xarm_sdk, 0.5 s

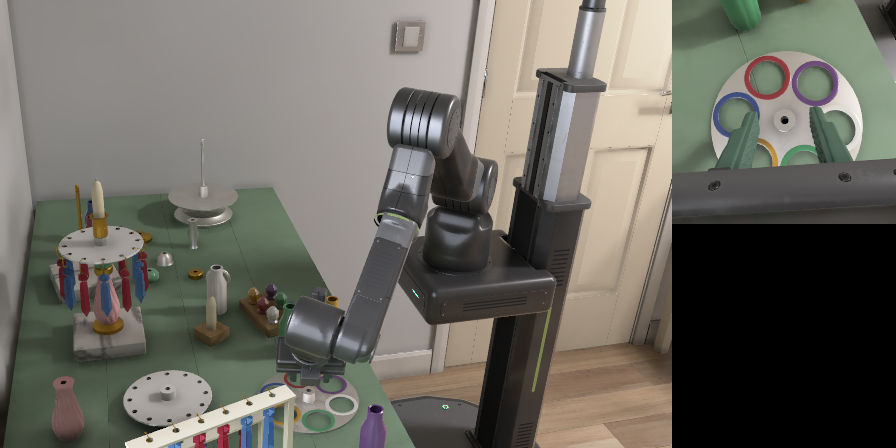R 474 312 63, -16 -55 -82, -96 28 0, 46. Base. Camera 785 1353 867, -28 -86 -43, -96 29 6
arm.set_servo_cartesian([473.7, 312.3, 62.6, 179.9, -35.2, -106.4])
arm.set_gripper_position(352)
base.move(0.0, 0.0, 0.0)

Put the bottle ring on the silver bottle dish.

arm.set_servo_cartesian([471.9, 304.2, 24.0, 179.9, -35.2, -106.4])
base.move(-0.1, 0.0, 0.0)
